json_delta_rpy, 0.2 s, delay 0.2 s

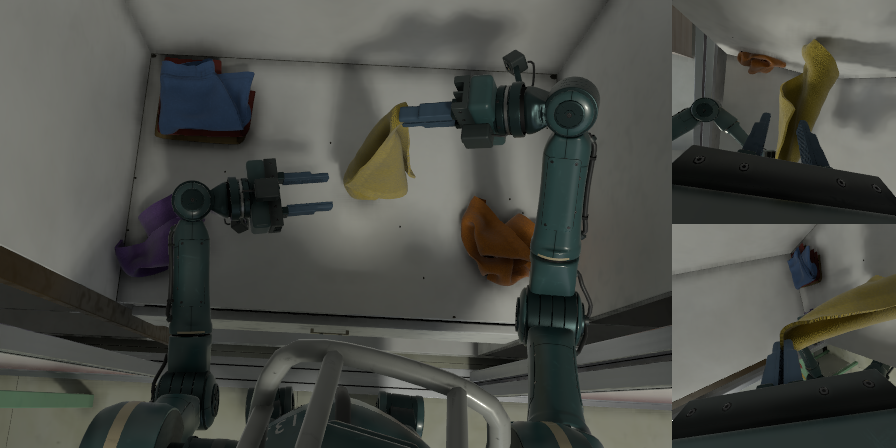R 529 -77 1106, 8 91 -42, -6 -41 -91, 3. L 480 41 912, 19 -97 -18, 98 19 2, 38. Base. Camera 146 14 1916, 27 0 -96, 5 -100 1

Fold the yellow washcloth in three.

{"right": {"grip": 0.00}, "left": {"position": {"x": 1.4, "y": -11.8, "z": -2.5}, "rotation": {"roll": -0.2, "pitch": 0.0, "yaw": 0.0}, "grip": 0.32}}
